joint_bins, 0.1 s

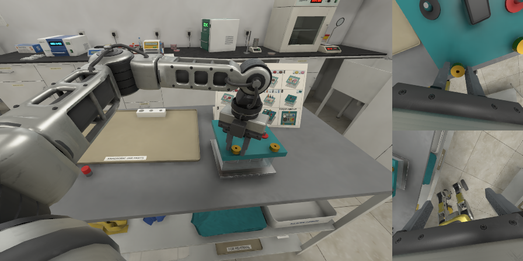R joints 140 56 -101 108 -53 111 -107, 330 -249 360, 0 0 -100, -29 -96 0, 110. L joints 97 31 -93 99 -84 89 67, 441 97 136, 0 0 -100, -2 -100 0, 33. Torso joints 412. Base. Camera 114 43 447, 68 39 -62, 50 -86 0

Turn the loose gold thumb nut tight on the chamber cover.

128 128 128 128 128 128 128 255 129 128 127 128 128 127 171 76 128 128 128 128
